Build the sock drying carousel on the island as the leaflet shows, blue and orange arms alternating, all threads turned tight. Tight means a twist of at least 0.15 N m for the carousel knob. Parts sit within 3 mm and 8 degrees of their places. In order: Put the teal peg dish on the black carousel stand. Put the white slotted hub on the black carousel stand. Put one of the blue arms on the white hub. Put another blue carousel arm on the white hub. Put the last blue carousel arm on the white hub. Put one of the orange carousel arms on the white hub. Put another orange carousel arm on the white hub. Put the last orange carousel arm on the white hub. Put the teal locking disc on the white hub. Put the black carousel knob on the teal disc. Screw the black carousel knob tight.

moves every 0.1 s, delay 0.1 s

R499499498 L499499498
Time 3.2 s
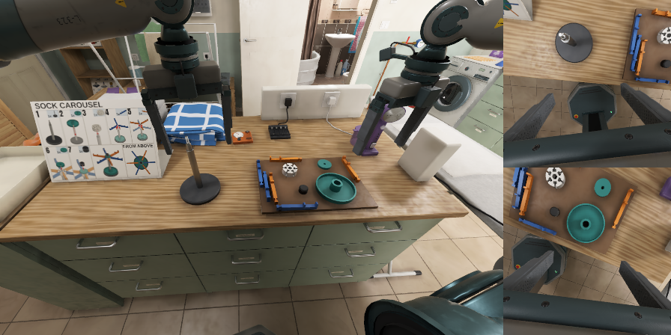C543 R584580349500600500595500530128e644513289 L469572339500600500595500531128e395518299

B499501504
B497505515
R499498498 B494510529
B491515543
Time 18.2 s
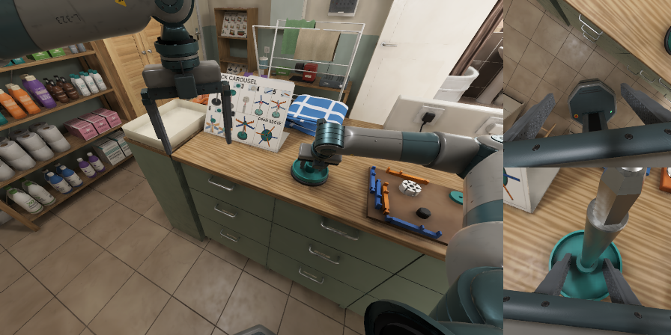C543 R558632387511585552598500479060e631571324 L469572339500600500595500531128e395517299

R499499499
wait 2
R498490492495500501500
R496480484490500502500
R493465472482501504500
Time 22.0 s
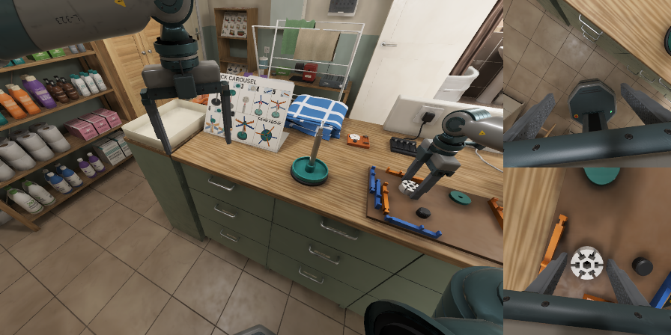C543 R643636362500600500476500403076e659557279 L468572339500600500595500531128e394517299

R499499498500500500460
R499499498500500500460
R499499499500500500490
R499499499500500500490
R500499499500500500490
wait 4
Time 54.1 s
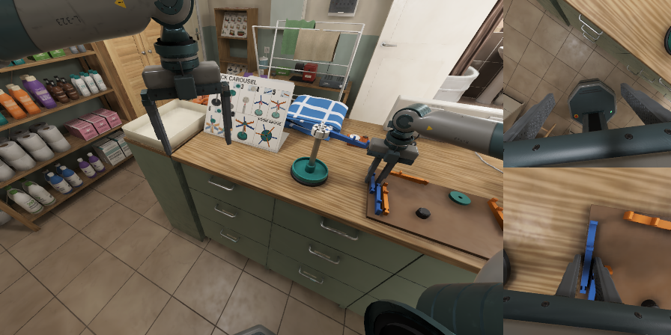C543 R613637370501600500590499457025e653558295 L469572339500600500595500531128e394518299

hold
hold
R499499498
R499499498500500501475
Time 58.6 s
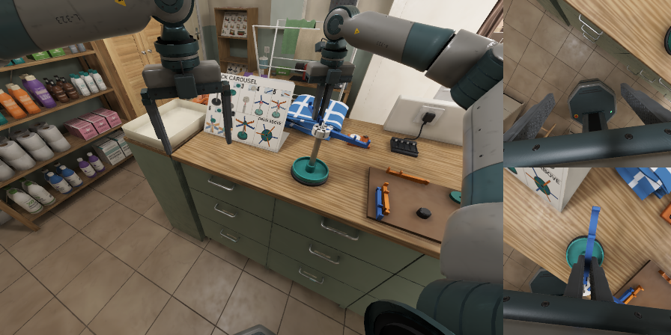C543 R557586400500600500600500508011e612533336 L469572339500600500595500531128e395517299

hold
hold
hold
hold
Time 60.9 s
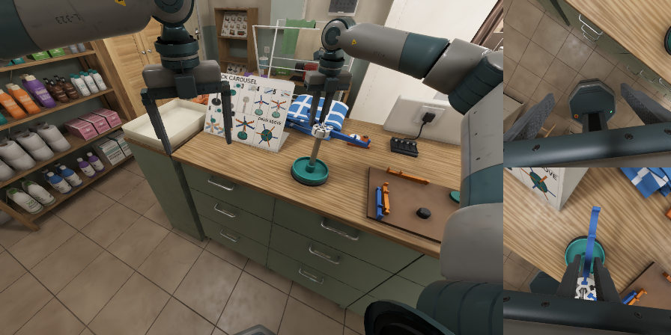C543 R557591400500600500600500507025e613535336 L469572339500600500595500531128e395517299

R505475495
R524473484
R546481471501502500500e537499473
R564494461501512500500e553508460
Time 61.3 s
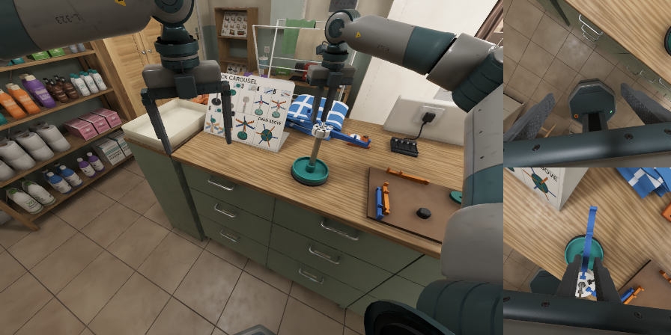C543 R559586398500600500600500508025e614534335 L469572339500600500595500531128e395517298

R572505457500525500493
R569516459499543500500
R561524463499558500500
R550528469499569500500
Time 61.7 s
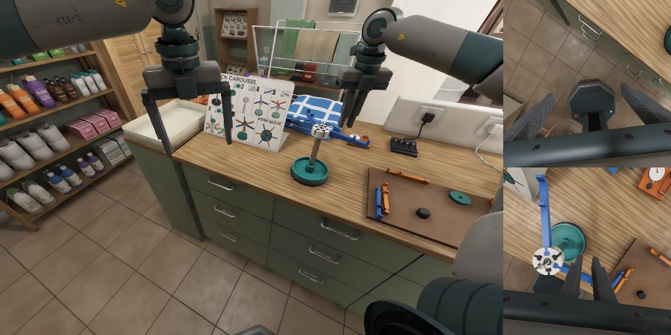C543 R580587387500600501599500486018e632538321 L469572339500600500595500531128e395517299

R543530473499574500500e530522467
R538531476500576500500e525519470
R536531477500577500500
R536531477500577500500
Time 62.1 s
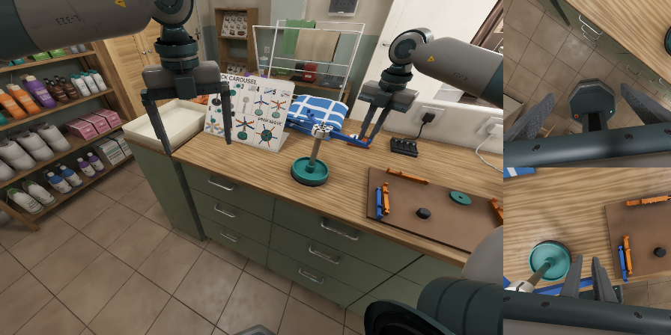C543 R595596379500600500562500421018e643545310 L469572339500600500595500531128e395518299

R536532477500577500500
R535531478500577500500
R535531478500577500500
R534531478500577500500
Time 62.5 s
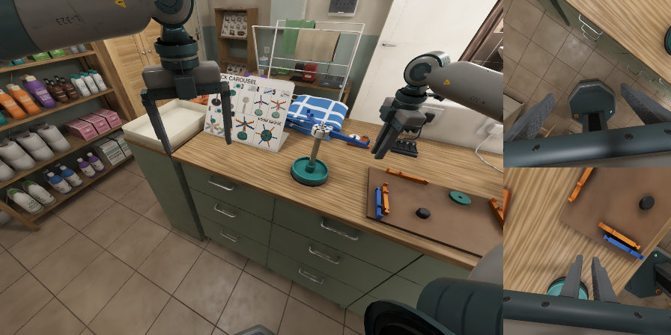C543 R607607372500600500483500401018e650552300 L469572339500600500595500531128e395518299

R533530479500577500500
R528530481500577500500
R522528485500577500500
R507524491500575500500
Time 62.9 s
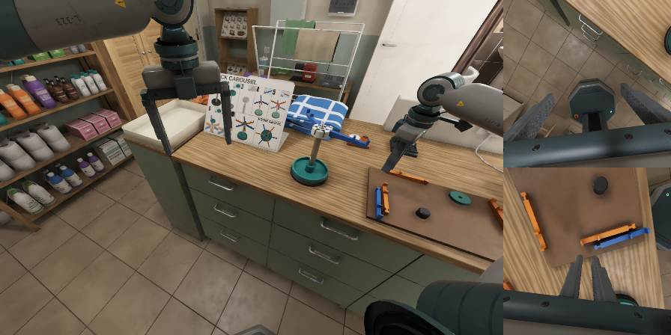C543 R617617366500600500416500446018e655558290 L469572339500600500595500531128e394518299

R494520498500571499500
R486518502500559499500
R483518504500545499500
R487514503500528500500
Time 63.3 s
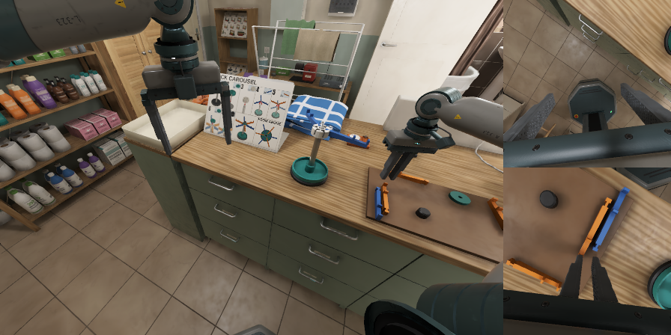C543 R618624365500600500402500520018e655559289 L468572339500600500595500531128e394518299

hold
hold
hold
hold
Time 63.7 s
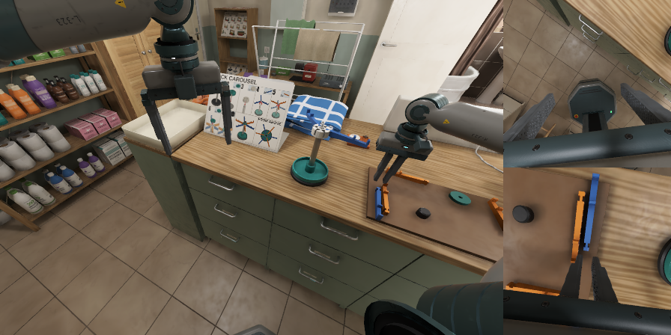C543 R615628366500600499410500543018e655559291 L469572339500600500595500531128e395518299

hold
R499508500501498500500
R500517501501497500500
R500524501
R500524500
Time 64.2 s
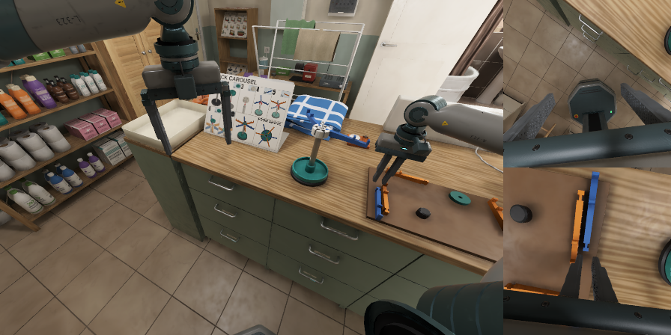C543 R615630366500600500409500542018e655559291 L469572339500600500595500531128e395518299

R502518498
R503510494
R499503487
R494500480
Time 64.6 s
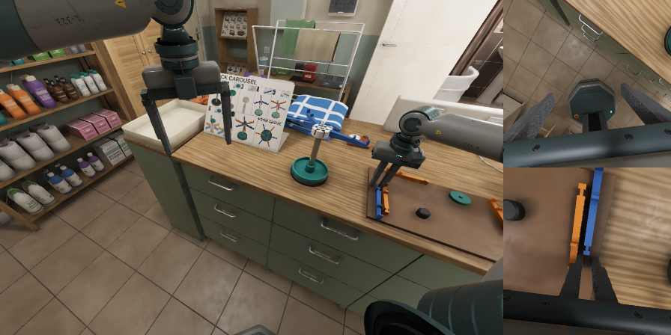C543 R615637366500600500409500541018e655560291 L469572339500600500595500531128e395518299

R490499474
R487499471
R487499471
R488499474
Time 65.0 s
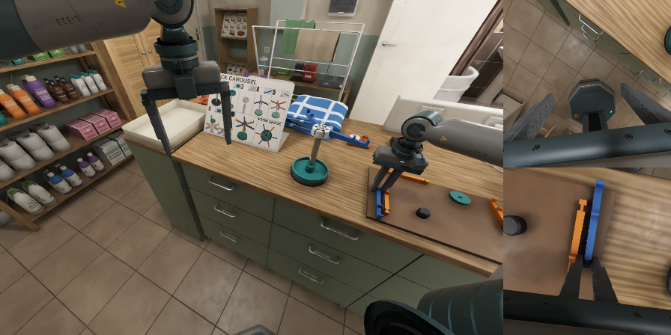C543 R613637360500600501409500541018e657561286 L469572339500600500595500531128e394518299

R491499481
hold
hold
R498498497499500500482
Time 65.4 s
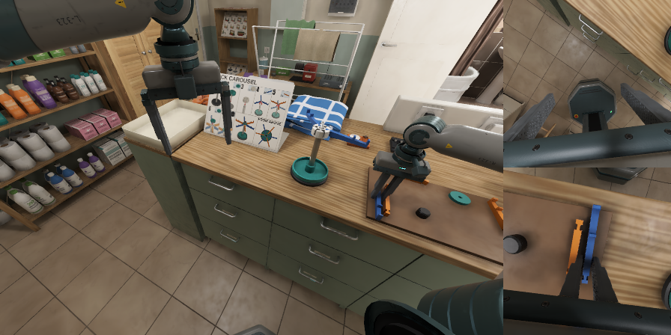C543 R610637353500600501409500541018e658561282 L469572339500600500595500531128e395518299

R499498498
hold
hold
hold
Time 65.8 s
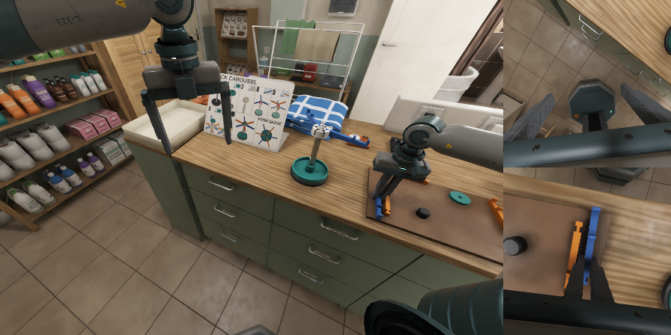C543 R610637353500600500409500541011e658561283 L469572339500600500595500531128e395518299

hold
R499487499
R498473500
R494453501501502500500
R489438503500505500500
R482427506500508500500
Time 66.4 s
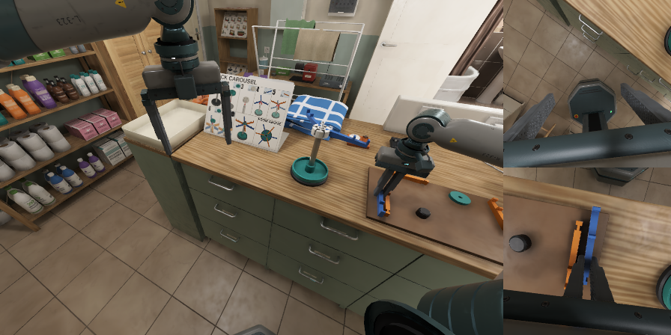C543 R610631353500600500409500542011e658561282 L468572339500600500595500531128e394518299

R476423508499510500500
R473421510499512500500
R471421510499513500500
R467422511500513500500e478472542
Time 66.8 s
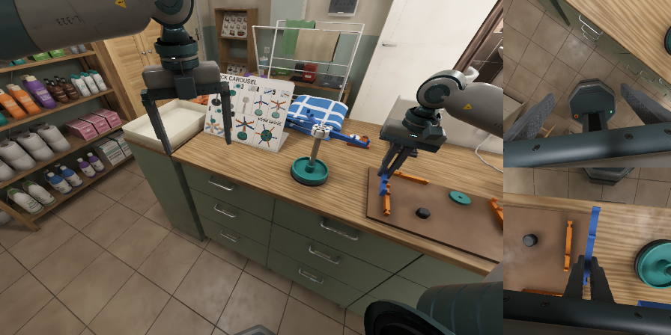C543 R604608356500600500414500550011e655557290 L468572339500600500595500531128e394518299

R462426513500514500500
R452437518500514499500
R441451523500515499500
R431469527500514499500
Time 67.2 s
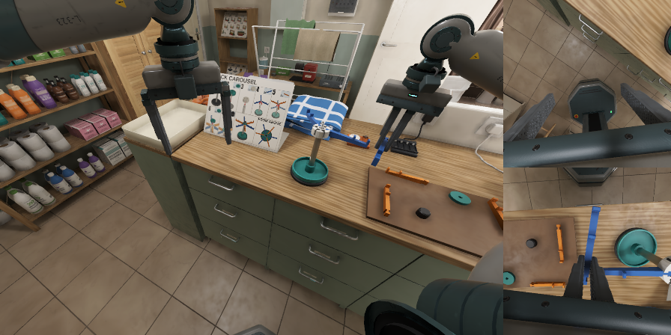C543 R593585360500600500422499563011e648548303 L469572339500600500595500531128e395518299

R426483530500514500500
R423493530500513500500e449473551
R423498530501513501500e446477549
R426503529501513501500e447482544
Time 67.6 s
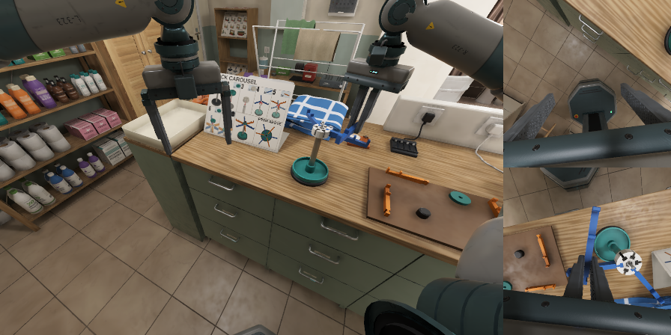C543 R571578369501600499433501574011e633539320 L469572339500600500595500531128e395517299

R432510526501511501500
R451519519501508501500
R471524510
R488520504
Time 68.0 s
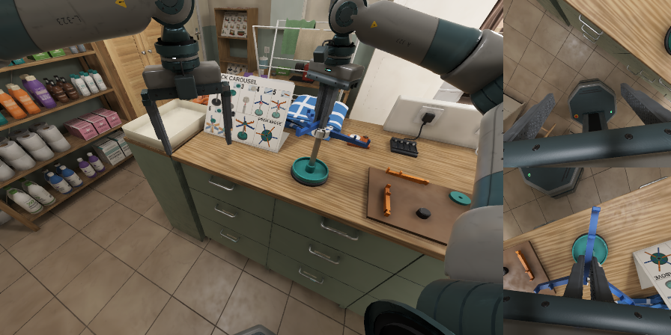C543 R550580378501600499442501582011e618534332 L469572339500600500595500531128e395517299

hold
hold
hold
hold
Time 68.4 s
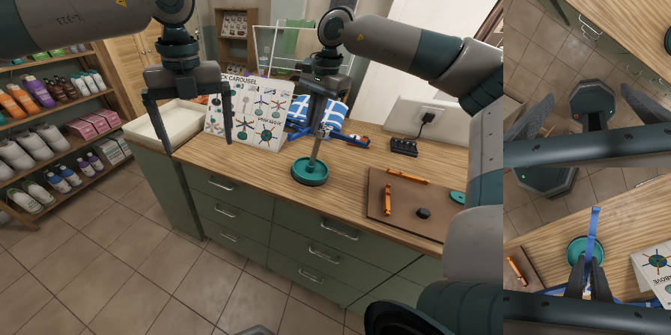C543 R547585379500600500444500583011e617536334 L469572339500600500595500531128e395517299

hold
R500500499
R501501499
R501504499
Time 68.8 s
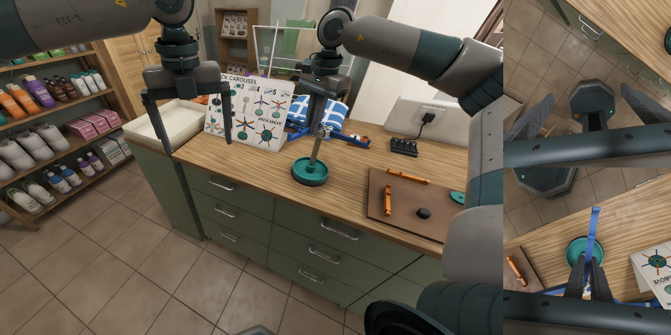C543 R547586379500600500444500583011e617536334 L469572339500600500595500531128e395517299

R500505499
R499504499
R499502499
hold
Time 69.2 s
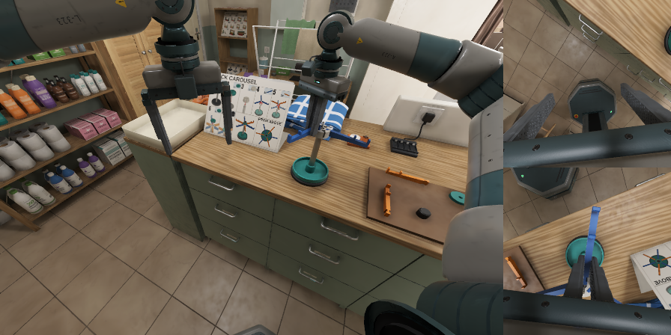C543 R547587379500600500444500583011e617537334 L469572339500600500595500531128e395517299

hold
hold
R499502498
R499506499
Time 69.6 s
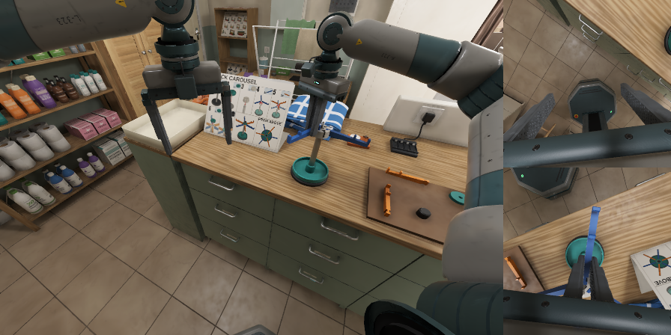C543 R547588379500600500444500583011e617537334 L469572339500600500595500531128e395517299

R500510499
R500511499
R500508499
hold
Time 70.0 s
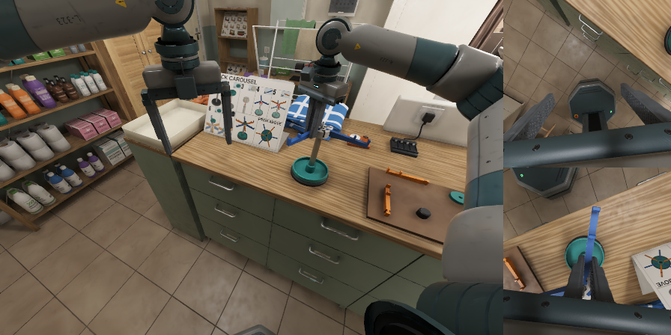C543 R547590379500600500444500583011e618538334 L469572339500600500595500531128e395517299

hold
R499500498
hold
hold
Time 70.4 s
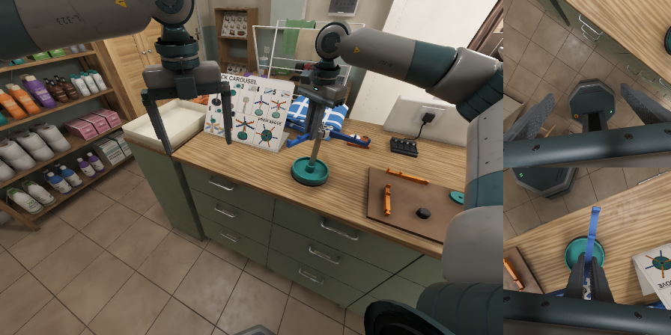C543 R547592379500600500444500583011e618539334 L469572339500600500595500531128e395517299

R499500498500501500514
hold
hold
R500499499500500500500
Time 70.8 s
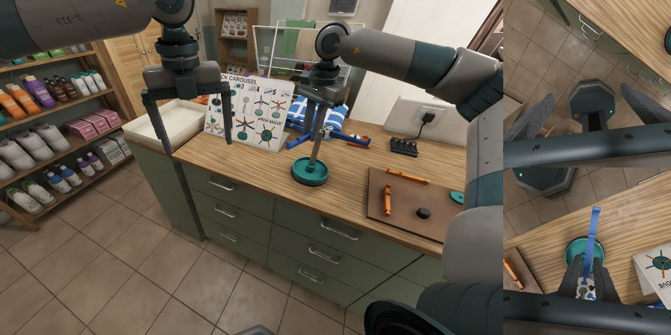C543 R547592379500600500444500583025e618539334 L469572339500600500595500531128e395517299

hold
hold
R499498499
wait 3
R499486498
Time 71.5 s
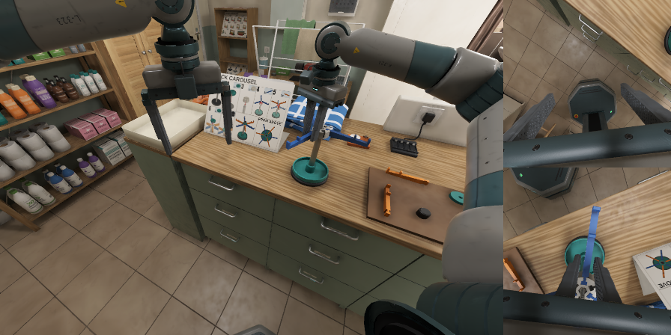C543 R547592379500600500444500583025e618539334 L469572339500600500595500531128e395517299

R499475498
R499474498
Re495501504
Re495510506
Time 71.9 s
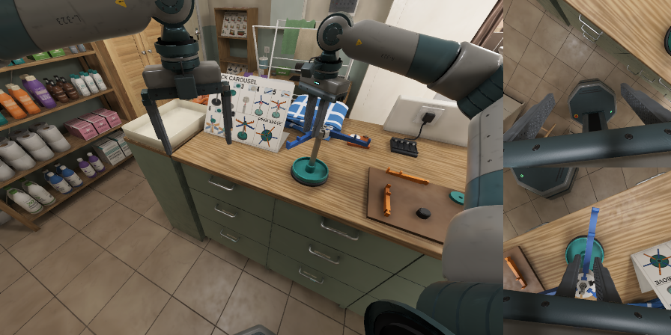C543 R547587379500600500444500583025e617537334 L469572339500600500595500531128e395517299

R504493497500502500503
R518482492500509500500e510497492
R536472485500518500500e523491480
R556474477500527500500e537495468
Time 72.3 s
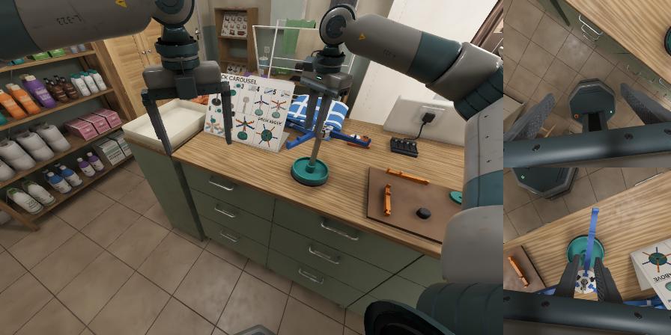C543 R549584379500600500446500584028e618539334 L469572339500600500595500531128e395517299

R571485472500534500500e547505459
R579496469500538500500
R581504469499540500500
R581511469499541500500
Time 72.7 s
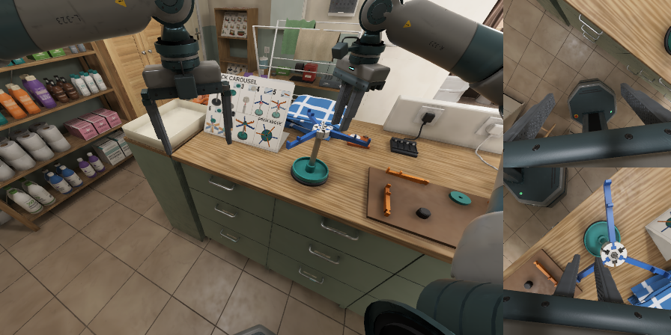C543 R568578372500600501476499597028e632539322 L469572339500600500595500531128e395517299

R580518468499541499500
R579524468500541499500
R578528469500540499500
R577530469499540500500
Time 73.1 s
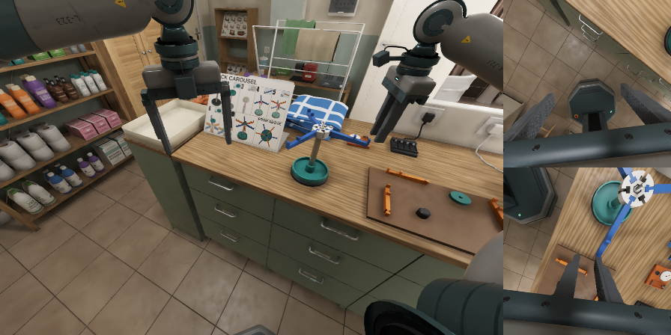C543 R594583363500600500520500598028e647547304 L469572339500600500595500531128e395518299

R577531470499540500500
R577532470499540499500
R577532469500540499500
R577532469500541499500
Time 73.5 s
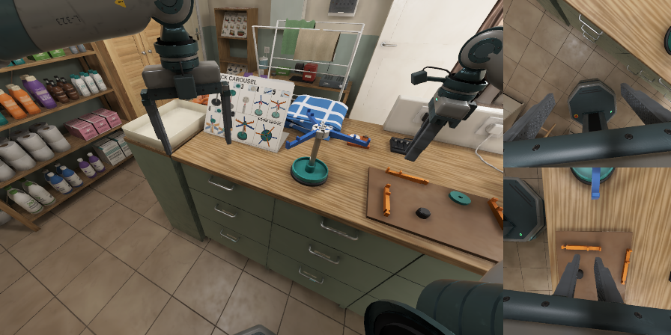C543 R618593355499600500560501580028e657557285 L469572339500600500595500531128e394518299

R571530471500537499500
R553522477500528499500e509503460
R532514485500517499500e506490473
R517506492500509499500e503478483 Le502500501
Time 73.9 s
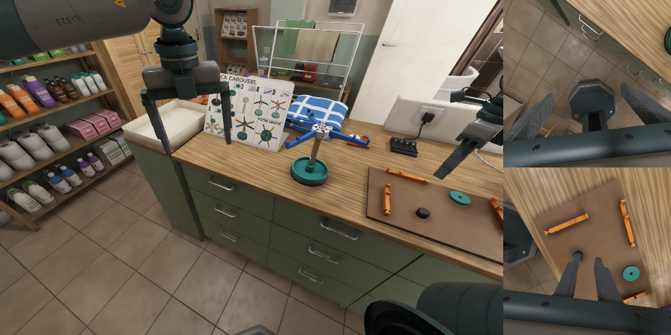C543 R640603346499600500587501550028e661563269 L468572339500600500595500531128e394518299

R509501496500505499500e501472488
R507501496500504500500e500469490
R507501496500504500500e500468488
R507502495500504500500e499468489
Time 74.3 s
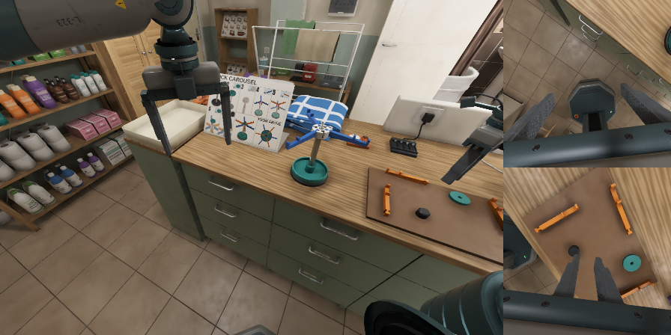C543 R645605344500600500591500542028e662556263 L468572339500600500595500531128e394518299

R507500497501503499500e497464494
R506500497501503499500e497467493
R505500497501503500500e496469496
R506501497501504500500e496473496
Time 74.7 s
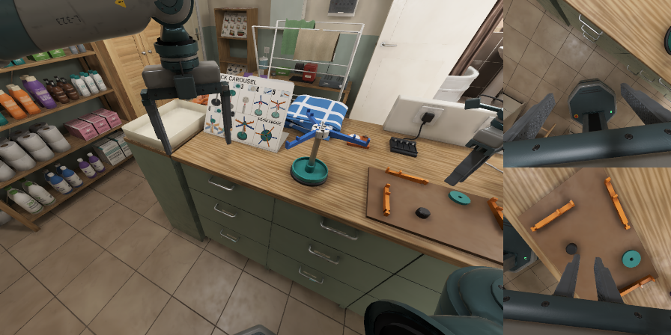C543 R647606344500600500592500539028e662545260 L468572339500600500595500531128e394517299

R506501497500504500500e495474499
R507501497500504500500e495476499
R506501496500504500500e496481499
R507501496501504500500e497486498
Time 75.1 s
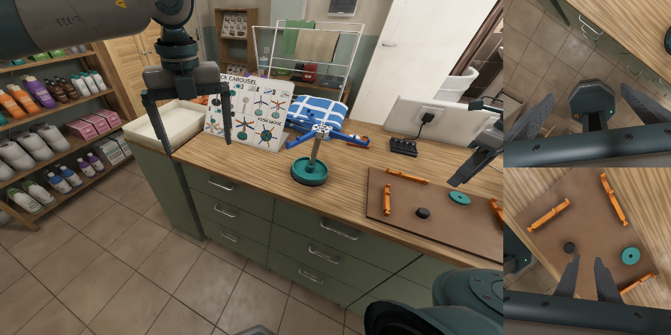C543 R650606343500600500594500535028e660537259 L468572339500600500595500531128e394518299

R507502496501504500500e497488499
R507502496e497489500
R507502496500503500500e497489500
R506501496500504500500e496487502
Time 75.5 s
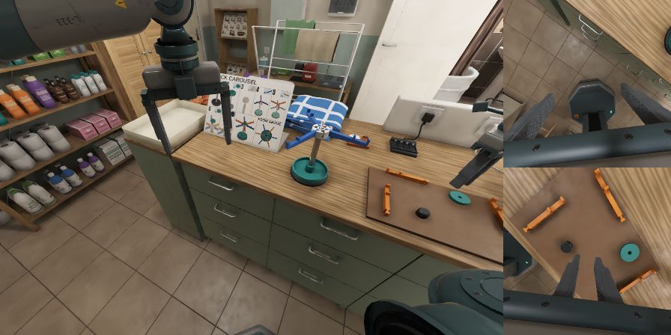C543 R652607342500600500595500531028e659532257 L468572339500600500595500531128e394518299

R506502496500504500500e496487502
R507501496500504500500e496487501
R517506492500509500500e492476501
R530512487500516500500e486463504
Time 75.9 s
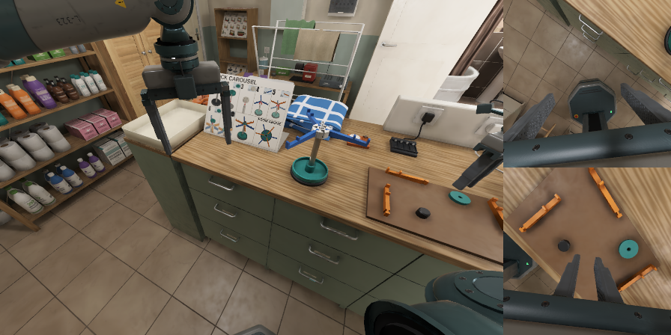C543 R654608341500600500596500527028e658527257 L468572339500600500595500531128e394517299

R543517483500523500500e482456508
R556521479501529499500e481458515
R566525475501534499500e483468522
R573527473501537499500e487481526
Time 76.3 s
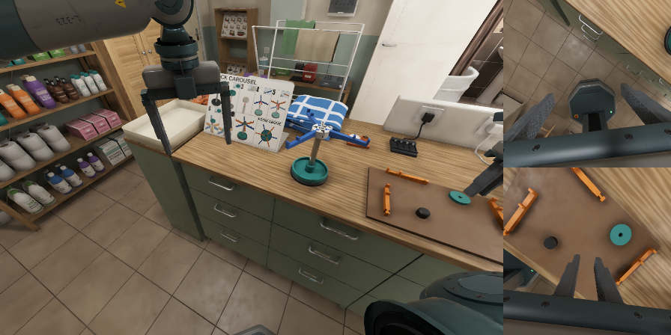C543 R665614337499600499600501507028e653516259 L468572339500600500595500531128e394517299

R575528472501538499500e493495529
R564526476501532498500e498505527
R547525481500524498500e501511523
R528518488500514498500e502510516
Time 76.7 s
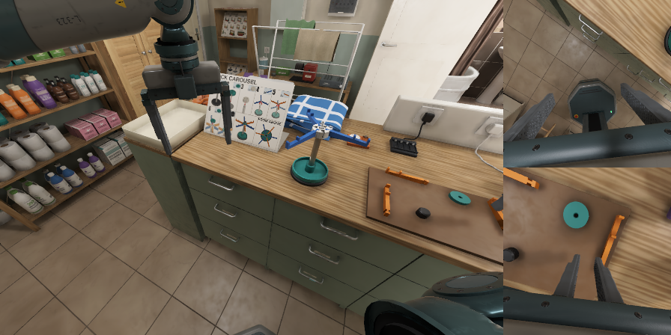C543 R688623330498600500595501468028e650512266 L468572339500600500595500531128e394517299

hold
hold
R501500498
hold
